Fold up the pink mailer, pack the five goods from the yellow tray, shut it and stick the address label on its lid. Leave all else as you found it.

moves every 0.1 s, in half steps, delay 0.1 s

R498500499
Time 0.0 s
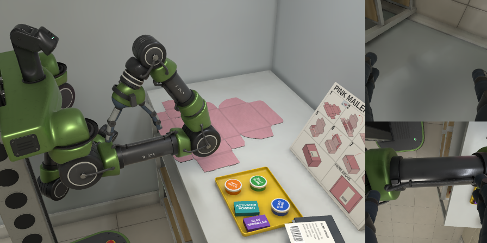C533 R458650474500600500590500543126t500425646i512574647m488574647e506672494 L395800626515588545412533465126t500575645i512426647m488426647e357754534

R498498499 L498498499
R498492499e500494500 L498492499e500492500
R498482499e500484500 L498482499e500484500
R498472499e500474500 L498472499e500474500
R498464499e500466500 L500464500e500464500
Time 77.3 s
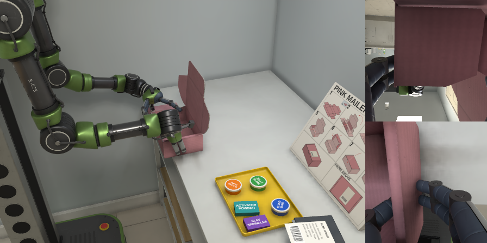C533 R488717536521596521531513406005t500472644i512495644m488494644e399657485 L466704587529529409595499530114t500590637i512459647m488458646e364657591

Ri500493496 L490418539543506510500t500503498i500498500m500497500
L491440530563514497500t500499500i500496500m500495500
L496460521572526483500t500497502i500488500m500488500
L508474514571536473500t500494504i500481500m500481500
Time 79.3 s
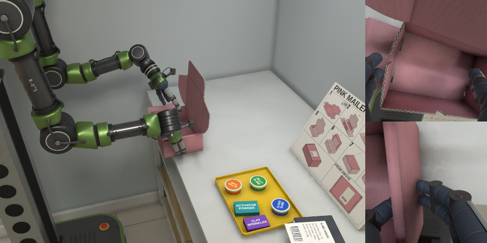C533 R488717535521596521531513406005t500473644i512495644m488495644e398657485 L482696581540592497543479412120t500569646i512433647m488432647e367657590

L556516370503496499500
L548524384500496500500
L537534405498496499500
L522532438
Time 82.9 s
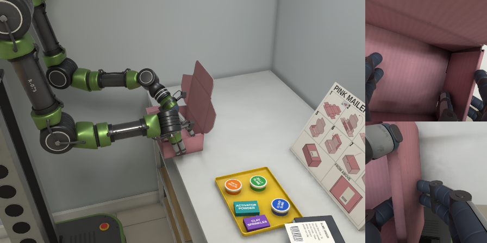C533 R487718535521596520531513406006t500473644i512495644m488496645e399657485 L491708560543590495544475414126t500576643i512433647m488432647e374656588

Lt500473507
Rt500510497i500493496 Lt500471507
Lt500470507
Lt500469507
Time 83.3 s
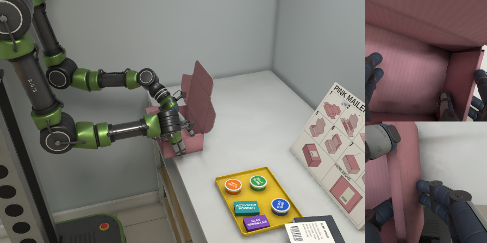C533 R488718535521596521531513406006t500473644i512495644m488496645e399657485 L491708560543590495543475414125t500575643i512433647m488432647e374656588

Ri500494497 Lt500468507
Lt500467507
Lt500467507
Lt500468506
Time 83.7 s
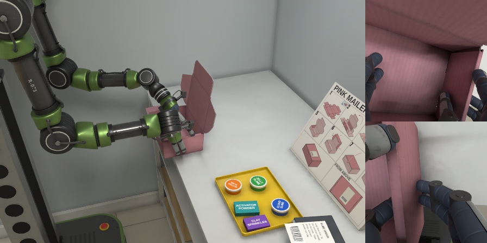C533 R488718535521596520531513406006t500473644i512495644m488496645e399657485 L491708560543590495544474414120t500570645i512433647m488432647e374656588

Rt500506498i500496498m500498499 Lt500472504
Rt500501500i500499500m500499500
Rt500499500i500501500m500501500 Lt500473504
Rt500498500i500503500m500503500
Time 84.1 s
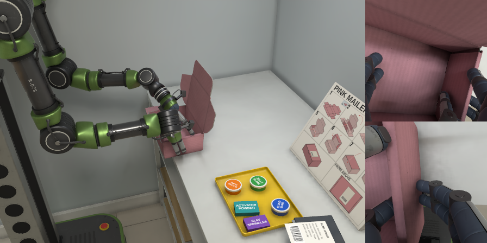C533 R487717535521596521531513406008t500471644i512496645m488496646e399657485 L491708560544590494544473414118t500567646i512433647m488432647e374656588

Rt500497500i500504500m500504500 Lt500474504
Rt500494500i500510500m500510500
Rt500483501i500527502m500527502 Lt500475504
Rt500477501i500533503m500533502
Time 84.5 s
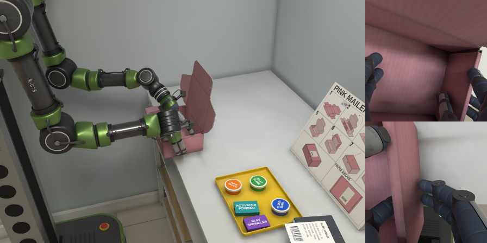C533 R487717535521595521531514406019t500466644i512502644m488503645e399657485 L491708560544590494544473414118t500567646i512433647m488432647e374656588

Rt500474500i500536502m500535501
Rt500475500i500537500m500537499 Lt500476504
Rt500479500i500535499m500535499
Ri500528499m500528499 Lt500477504
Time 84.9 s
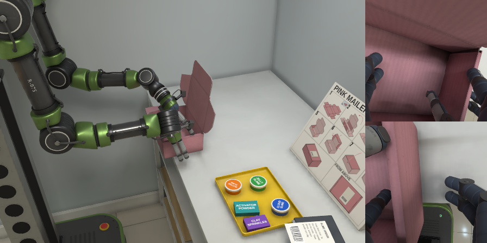C533 R487717535521596521531514406094t500435646i512546648m488546648e399657485 L491708560544590494544473414118t500567646i512433647m488432647e374656588

Rt500494500
Rt500498500
Lt500478504
Rt500501500
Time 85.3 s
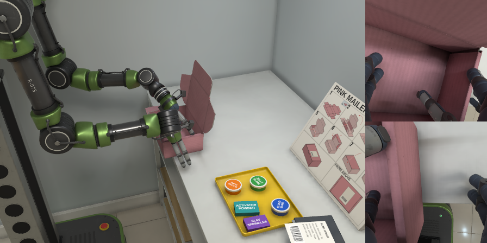C533 R487717535521596521531514406122t500429646i512568647m488567647e399657485 L491708560544590494544473414118t500568646i512433647m488432647e374656588

Rt500503500i500501500
Rt500505500 Lt500479504
Rt500504500
Lt500479504
hold
Lt500480504
L493520503
L496504500
L495484497
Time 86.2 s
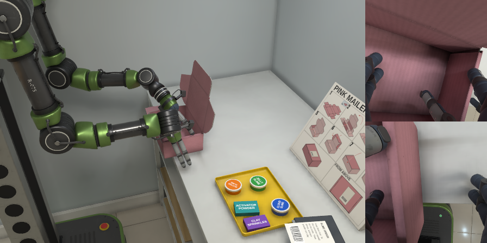C533 R487717535521596521531514406120t500431646i512568647m488567647e399657485 L491707560543590495544474414118t500568646i512433647m488432647e374656588

L496464500t500481504
L488448516510502506500
L476442551510506506500t500492501
L462442585510508506500t500508499
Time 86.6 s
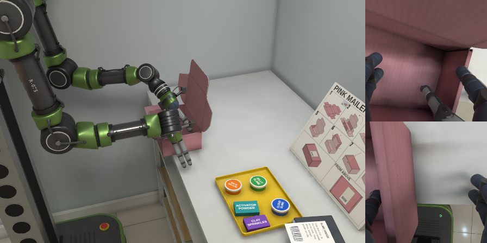C533 R488717535521596521531514406120t500431646i512568647m488567647e398657485 L490701562540592498544479413101t500550650i512433647m488432647e374657588

L451450611511512509500t500517497
L444454625511512509500t500516496
R497496505 L443458631510514511500t500510497
R498494508 L441458633510514511500t500505498
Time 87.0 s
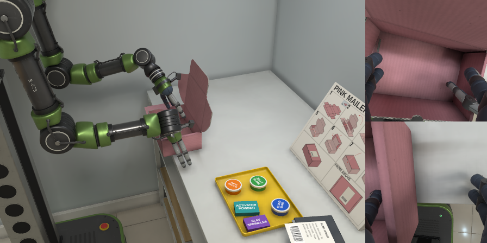C533 R487717536521596521531514406120t500431646i512568647m488567647e398657485 L481693583536593501538486409118t500567646i512433647m488432647e370657590

R495490511 L441460633510514511500
R501490514498500499500 L449464628511512509500
R508492521493502496500 L466472620510512511500
R521492527488504493500 L483480612510510511500
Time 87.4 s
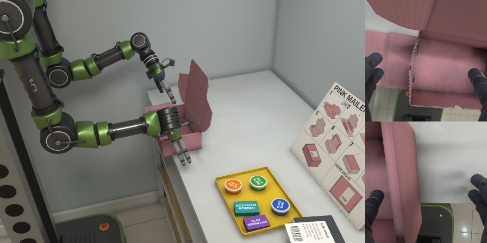C533 R488716538522596520531512406120t500431646i512568647m488567647e399657485 L475688600532595503533492406119t500569645i512433647m488432647e370657592

R528494531485506491500 L496488606508510510500
R534492533484506488500 L501492602508508510500
R534492533482506487500 L504492601508508510500
R529498529484504488500 L504492589506506509500
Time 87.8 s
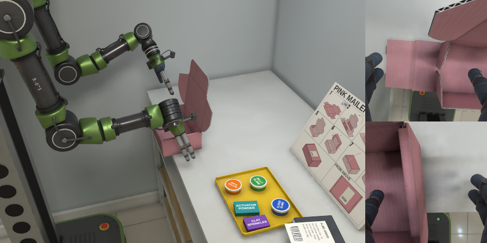C533 R493715542527596511529503404120t500431646i512568647m488567647e402656488 L475687617527596505529497404120t500569645i512433647m488432647e378656597

R520512521 L501494559506504506500
R510524511 L499496532
R503530502
R499526497
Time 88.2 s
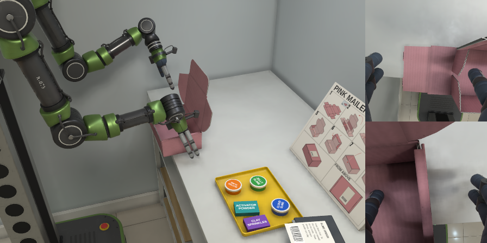C533 R496718545530595506528497404120t500431646i512568647m488567647e405656489 L475686624525597507527500404120t500569645i512433647m488432647e382655600

R498524499
R498522499
R498522499
R498518499
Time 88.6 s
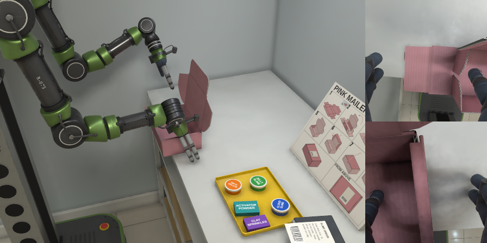C533 R496721545531595506528497404121t500430646i512568647m488567647e405656490 L475686624525597507527500404120t500569645i512433647m488432647e382655600

Rt500501500
R498516499
hold
hold
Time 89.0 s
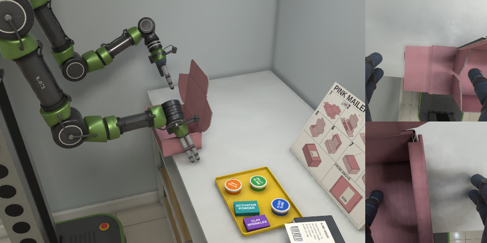C533 R496721545530595508528499404121t500430645i512568647m488568646e406655490 L475686624525597507527500404120t500569645i512433647m488432647e382654600

hold
hold
hold
R497514498t500502501 L501500498
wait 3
L523498509t500506500i500493500m500494500
Rm500499501 L544498520
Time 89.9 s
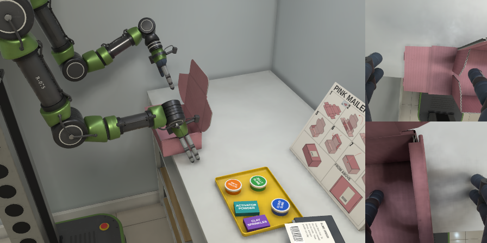C533 R496721545530595508528499404121t500430645i512568647m488568646e406655490 L476686625525597507527500404126t500573645i512428647m488428647e383654600

L564496530
L572498532
L573496533500498500500
Rt500502501 L564498533
